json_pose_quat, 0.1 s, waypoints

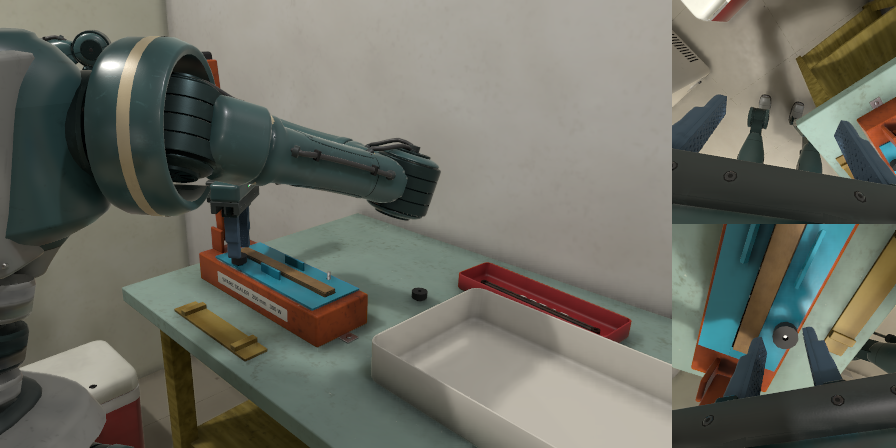R 355 -192 93, 0 0 -100, -100 3 0, 38. L 473 87 192, 0 0 -100, 0 -100 0, 110. Base. Camera -517 -463 462, 93 11 -34, 12 -99 0
{"right": {"position": [0.355, -0.192, 0.093], "rotation": [0.001, 0.695, -0.719, 0.001], "gripper": 0.038}, "left": {"position": [0.473, 0.087, 0.192], "rotation": [0.000, -1.000, 0.000, 0.000], "gripper": 0.110}, "base": [0.000, 0.000, 0.000]}

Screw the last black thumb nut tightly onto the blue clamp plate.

{"right": {"position": [0.357, -0.233, 0.115], "rotation": [0.000, 0.737, -0.676, 0.001], "gripper": 0.042}, "base": [0.000, 0.000, 0.001]}
